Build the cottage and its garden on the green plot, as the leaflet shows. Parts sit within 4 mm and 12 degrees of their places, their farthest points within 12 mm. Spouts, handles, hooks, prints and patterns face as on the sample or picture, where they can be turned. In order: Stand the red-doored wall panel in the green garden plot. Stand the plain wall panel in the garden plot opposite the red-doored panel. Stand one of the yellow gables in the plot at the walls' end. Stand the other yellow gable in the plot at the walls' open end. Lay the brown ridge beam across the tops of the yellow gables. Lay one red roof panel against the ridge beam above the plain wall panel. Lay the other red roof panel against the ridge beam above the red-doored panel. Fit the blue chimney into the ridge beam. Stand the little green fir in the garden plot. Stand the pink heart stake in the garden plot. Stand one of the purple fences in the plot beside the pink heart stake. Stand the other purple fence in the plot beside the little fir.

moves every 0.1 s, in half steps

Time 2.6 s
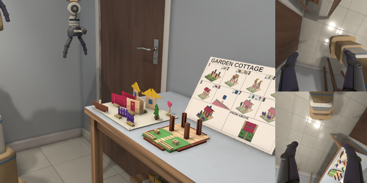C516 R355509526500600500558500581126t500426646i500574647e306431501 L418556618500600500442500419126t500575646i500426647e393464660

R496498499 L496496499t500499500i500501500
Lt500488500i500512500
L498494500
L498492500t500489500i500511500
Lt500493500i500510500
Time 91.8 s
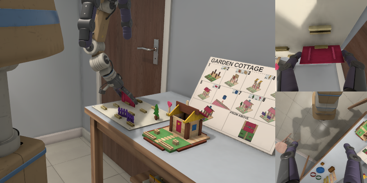C516 R489509358500600500534500594126t500426646i500574647e450427321 L491598557551579535443500582110t500565646i500438647e466487531

Lt500500501i500502500
Lt500496501i500508501
Lt500494502i500511502
Lt500493501i500510502
Lt500491501i500512502
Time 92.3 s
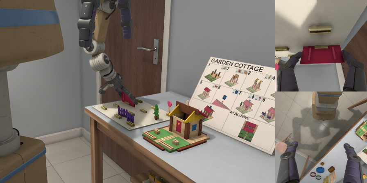C516 R489509358500600500534500594126t500426646i500574647e450427321 L491598557551579535443500582108t500564647i500440647e466487531

hold
Lt500492501i500512501
L498494498
L498482492
L502468483500500502500
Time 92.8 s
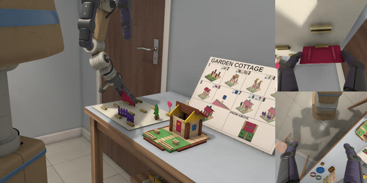C516 R489509358500600500534500594126t500426646i500574647e450427321 L491596556551579535443500582108t500564646i500440647e466486532

L510460463495500507500
L517462439489500515500
L522468417484500520500
L526474406483500524500
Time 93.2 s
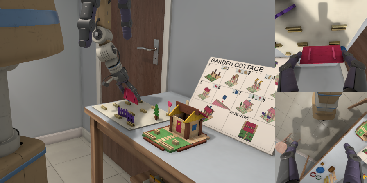C516 R489509358500600500534500594126t500426646i500574647e450427321 L496589541541587529443500582108t500564646i500440647e464473534

L529478403483502524500
L532478405483502524500
L534480406483500524500
L540480405481500527500
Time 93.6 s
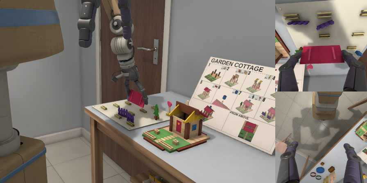C516 R489509358500600500534500594126t500426646i500574647e450427321 L503586520525595517444500583108t500564646i500440647e465470533

L545480410483500526500
L552478412483498526500
L555480416483498524500
L559480417485500524500
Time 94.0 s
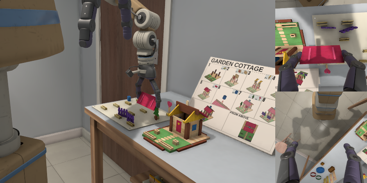C516 R490509358500600500534500594126t500426646i500574647e450427321 L513582504509599506443500582108t500564646i500440647e475479529

L566480419485500526500
L571480422483500526500
L570482427483500524500e589528414
L568484427485500524500e593508397
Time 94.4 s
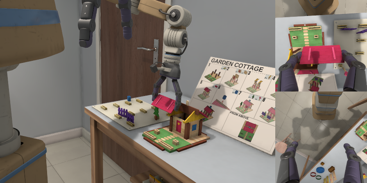C516 R490509358500600500534500594126t500426646i500574647e450427321 L528579486489599492443500582108t500564646i500440647e492488514

L558488440486500522500e584494391
L547492452488500519500e573496379
L537498465e554500393
L525506476e532502425
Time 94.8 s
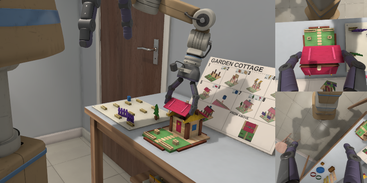C516 R490509358500600500534500594126t500426646i500574647e450427321 L540578474476596484444500583108t500564646i500440647e508488491

L510506490
L500500498500500498500
hold
hold
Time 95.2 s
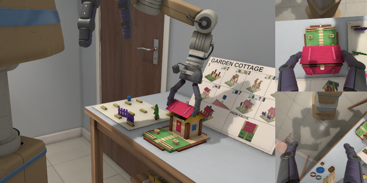C516 R489509359500600500534500594126t500426646i500574647e450427321 L541579474476596484444500583108t500564646i500440647e509488487

hold
hold
hold
L491496498
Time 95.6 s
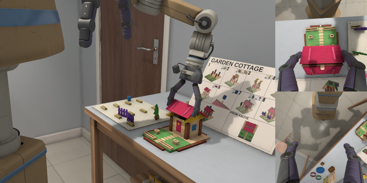C516 R489509358500600500534500594126t500426646i500574647e450427321 L541579474476596484444500583108t500564646i500440647e509488487

hold
hold
hold
L496504501
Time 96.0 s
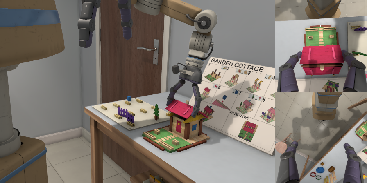C516 R489509358500600500534500594126t500426646i500574647e450427321 L541579474476596484444500583108t500564646i500440647e509488488

L498510502
L496508501
L494504499e502502491
L493504497e502500491
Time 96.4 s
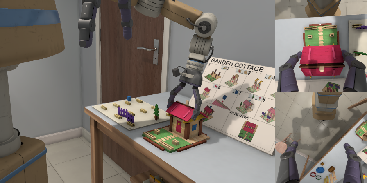C516 R490509358500600500534500594126t500426646i500574647e450427321 L541582474476596484444500583108t500564646i500440647e509489485

L494504499e504502489
Le502502491
hold
hold
hold
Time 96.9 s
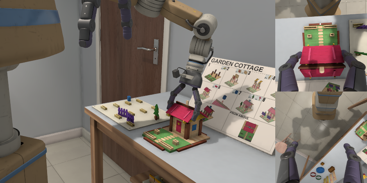C516 R489509358500600500534500594126t500426646i500574647e450427321 L541583474476596484444500583108t500564646i500440647e510489485

Lt500496501i500506501
L493494497t500499500i500500501
L493492497t500502500i500498500
Lt500504500i500496500e502494498
Lt500509500i500492500
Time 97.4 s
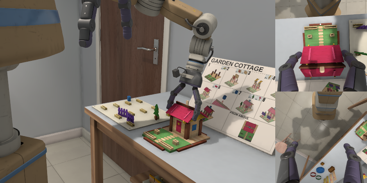C516 R489509358500600500534500594126t500426646i500574647e450427321 L541583474476596484444500583115t500567646i500436647e510488486

L494492499t500506500i500492500
L496484499t500502500i500495500
L496476499
L494468499
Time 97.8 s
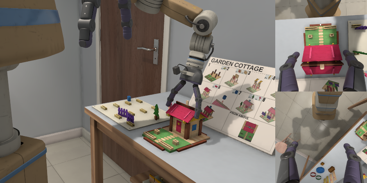C516 R490509358500600500534500594126t500426646i500574647e450427321 L541579474476596484444500583125t500571646i500429647e509486487

L491460498e501472514
L493462497e501468512
L493470497
L494482499
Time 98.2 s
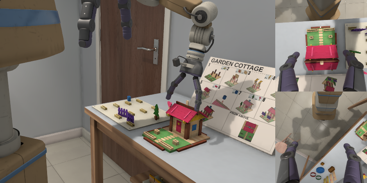C516 R489509358500600500534500594126t500426646i500574647e450427321 L541573474477596484444500583125t500571646i500429647e509480492

L496488499
hold
hold
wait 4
L498496498
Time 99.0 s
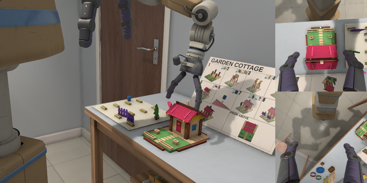C516 R489509358500600500534500594126t500426646i500574647e450427321 L541572474476596484444500583125t500571646i500429647e509480492

hold
L495496497
hold
L494498501t500494500i500506500
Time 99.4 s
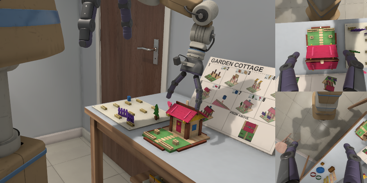C516 R489509358500600500534500594126t500426646i500574647e450427321 L541572474476596484444500583125t500571646i500429647e509480491

L489500513498506498500t500488500i500512500
L480502527497516497500i500512500
L471506544499526496500t500492500i500511500
L467508553499530494500t500495500i500511500
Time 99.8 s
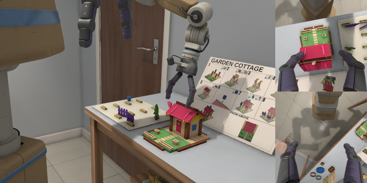C516 R489509358500600500534500594126t500426646i500574647e450427321 L537574482476596486456502590098t500558647i500443647e507479496

L466508559499532494500t500496500i500512500
L465510561499534494500t500495500i500512500e483492535
L465510561499536494500t500493500i500512500
L463510562499536494500t500492500i500512500
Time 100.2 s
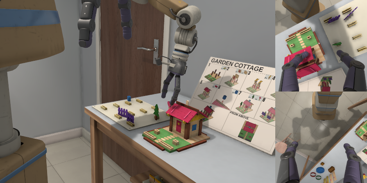C516 R489509358500600500534500594126t500426646i500574647e450427321 L530577496478597490481505598077t500551647i500458647e501478506

L464510559499534494500t500492500i500512500
L464510559499534494500t500492500i500512500
L466508559498534492500t500492500i500512500
L465510563498536492500t500492500i500512500
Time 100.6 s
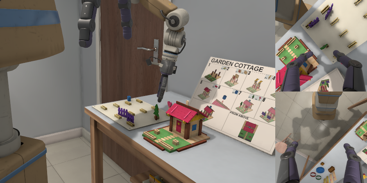C516 R489509358500600500534500594126t500426646i500574647e450427321 L523580509481598494508507599054t500541647i500471647e495477514

L465510563499536494500t500489500i500511500e468514530
L464510559499534494500t500488500i500506500
L465510561499534494500t500488500i500505500
L465510561499536494500t500487500
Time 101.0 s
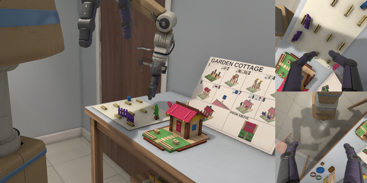C516 R489509358500600500534500594126t500426646i500574647e450427321 L516583523484599498534508594031t500528647i500480647e486479521

L465508561498534492500t500497499i500506499
L465510561498534492500t500495500i500501500
L465510561499536494500t500497500
L465510561499536494500t500496500i500498500
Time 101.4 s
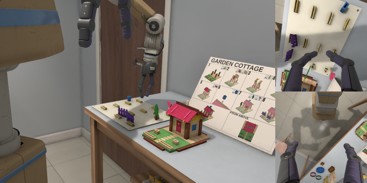C516 R489509358500600500534500594126t500426646i500574647e450427321 L509586537488599500558507581023t500521646i500482647e479478527

L466510559498534492500
L466508559498534492500
L465508561501534494500
L465510563501536494500
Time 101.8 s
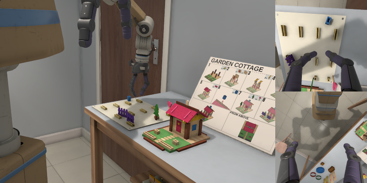C516 R489509358500600500534500594126t500426646i500574647e450427321 L502589551493600501577505563023t500520646i500481647e474479530

L463510564498536492500
L467510561498534492500
L465510561498534492500
L468508557498532492500
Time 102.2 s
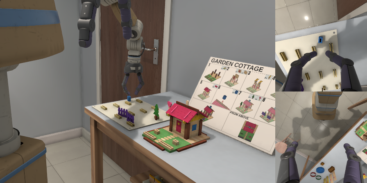C516 R489509358500600500534500594126t500426646i500574647e450427321 L495593565498600500591502541023t500520646i500481647e472480530

L473504545499526494500
L482502529499518496500e495526497
L489498515502510498500
hold
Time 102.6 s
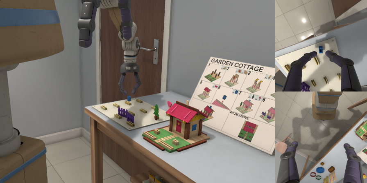C516 R489509358500600500534500594126t500426646i500574647e450427320 L492594571500600500595500530023t500520646i500481647e471484530

hold
hold
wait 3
L500496498
hold
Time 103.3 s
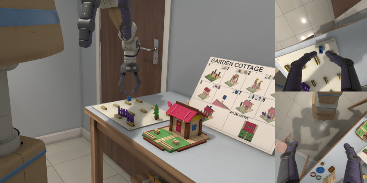C516 R489509358500600500534500594126t500426646i500574647e450427321 L493594571500600500595500530023t500520646i500481647e471484530

hold
L497494497
hold
L497496497
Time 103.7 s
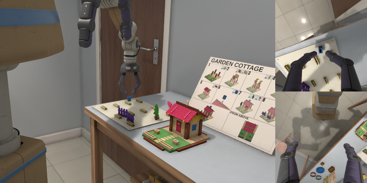C516 R489509358500600500534500594126t500426646i500574647e450427321 L493594571500600500595500530023t500520646i500481647e471484530

L497504497
L497512497500498498500
L497518497
L495522497
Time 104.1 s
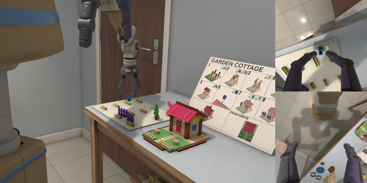C516 R489509358500600500534500594126t500426646i500574647e450427321 L493597570500600500595500531023t500520646i500481647e472487529

L497520497
L497514497
L498506498
hold
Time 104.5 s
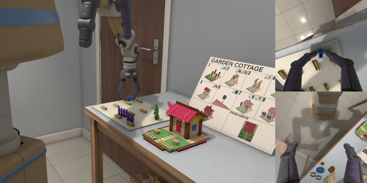C516 R489509358500600500534500594126t500426646i500574647e450427321 L492601570500600500595500531023t500520646i500481647e472492528

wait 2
Lt500495500i500505500
hold
Lt500495500
Lt500495500i500505500
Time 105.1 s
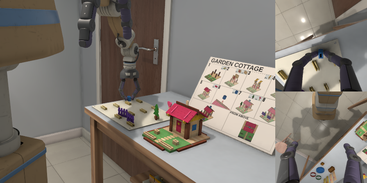C516 R489509358500600500534500594126t500426646i500574647e450427321 L493601570501600500595499531014t500515646i500485647e472492528

Lt500495500i500505500
Lt500495500i500505500
L497496497t500494497i500509496
Lt500484491i500524487
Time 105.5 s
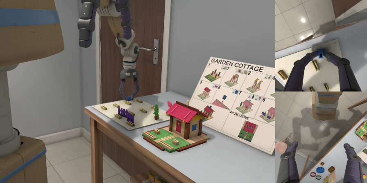C516 R489509358500600500534500594126t500426646i500574647e450427321 L492601570501600500595499531009t500512646i500487647e472492528

Lt500475485i500536476
Lt500473484i500538475
hold
hold
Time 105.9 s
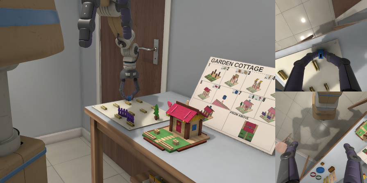C516 R489509358500600500534500594126t500426646i500574647e450427321 L492601570501600500595499531006t500511645i500488646e472492528

L504484489
L511472477
L523464456500496500500
L532462435500494502500
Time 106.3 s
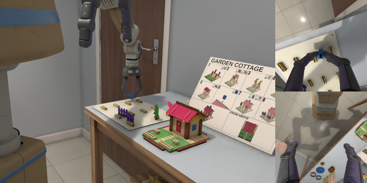C516 R489509358500600500534500594126t500426646i500574647e450427321 L496597566501600500595499532006t500511645i500488646e472485529

L540460421498494502500
L544462414498492502500
L546464414498492502500
L548464413498492502500
